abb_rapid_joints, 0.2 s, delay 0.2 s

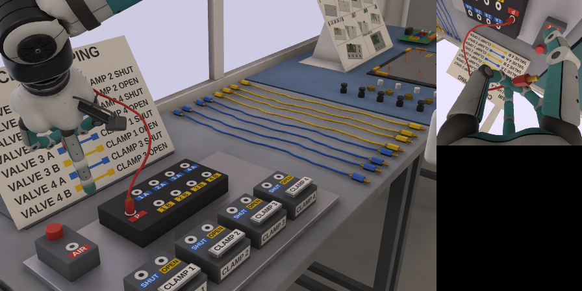R joints -53 59 55 -39 72 15, 607 471 241, 46 -38 -80, 63 78 -1, 0, tips 0 -6 132, 89 -29 145, 5 6 132, -6 7 134, -88 -29 145. Torso joints 802. Base. Camera -2 843 558, 57 -69 -45, -77 -64 -1
MoveAbsJ [-52.7,58.5,55.0,-38.9,72.4,15.5], vmax, fine, tool0;
g_MoveTo 0.0;
Set_thumb [0.0,-5.6,132.4];
Set_index [88.7,-29.1,145.1];
Set_middle [4.7,6.4,132.4];
Set_ring [-6.3,7.3,133.6];
Set_little [-88.5,-28.5,145.4];
Set_torso [801.6];
Set_base [0.0,0.0,0.0];

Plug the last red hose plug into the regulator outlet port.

MoveAbsJ [-52.7,66.8,51.4,-42.1,66.5,16.6], vmax, fine, tool0;
Set_thumb [0.0,4.5,123.6];
Set_index [89.1,-28.4,145.5];
Set_middle [-0.8,-1.0,125.0];
Set_ring [1.7,-2.3,124.7];
Set_little [-88.5,-28.6,145.3];
